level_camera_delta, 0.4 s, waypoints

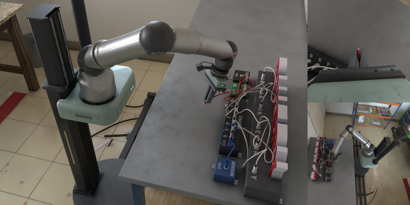R 191 867 1032, -26 96 -8, -27 0 96, 11. Base. Camera 1764, -2 65 76, 100 4 0

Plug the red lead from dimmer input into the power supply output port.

R542404522505535457489 B500500500
